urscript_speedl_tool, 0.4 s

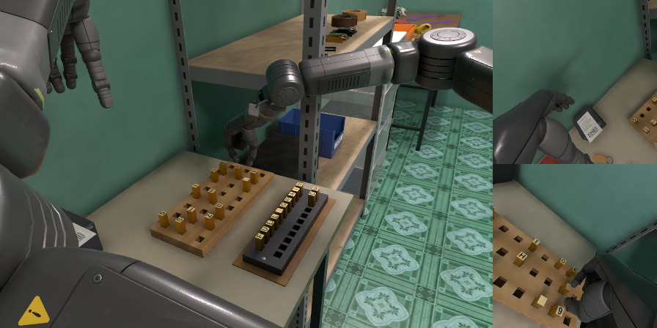R -29 422 725, 2 100 1, -86 1 51, 9, tips 15 30 124, 15 65 126, 6 43 74, -10 40 65, -22 39 59. L -228 150 463, 0 100 0, 73 0 -68, 96, tips 15 12 123, 21 -106 124, 4 -106 125, -13 -107 122, -28 -104 102. Base. Camera 1283, -2 51 86, 100 5 0

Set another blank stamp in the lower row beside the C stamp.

speedl(in_tool([-0.002, 0.030, 0.010, 0.01, 0.03, 0.00]), a=5) # right
rq_move(230) # right
set_thumb([0.000, 0.000, 0.000]) # right
set_index([0.000, 0.000, 0.000]) # right
set_middle([0.000, 0.000, 0.000]) # right
set_ring([0.000, 0.000, 0.000]) # right
set_little([0.000, 0.000, 0.000]) # right
speedl(in_tool([0.000, 0.001, -0.001, 0.00, 0.00, 0.00]), a=5) # left
rq_move(0) # left
set_thumb([0.000, 0.000, 0.000]) # left
set_index([0.000, 0.000, 0.000]) # left
set_middle([0.000, 0.000, 0.000]) # left
set_ring([0.000, 0.000, 0.000]) # left
set_little([0.000, 0.000, 0.000]) # left
set_base([0.000, 0.000, 0.000])
